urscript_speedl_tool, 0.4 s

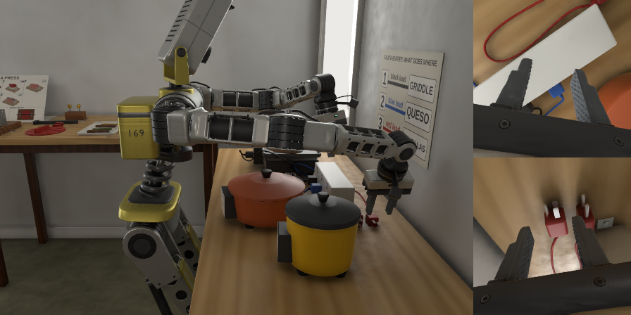R 381 443 964, -2 94 34, -100 0 -4, 44. L 302 331 1147, 21 95 -21, -73 1 -68, 44. Base. Camera 504, 0 29 96, 100 1 0

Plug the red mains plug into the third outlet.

speedl(in_tool([-0.008, -0.004, 0.093, 0.02, -0.02, 0.02]), a=5) # right
rq_move(154) # right
speedl(in_tool([0.000, 0.000, 0.000, 0.00, 0.00, 0.00]), a=5) # left
rq_move(151) # left
set_base([0.000, 0.000, 0.000])
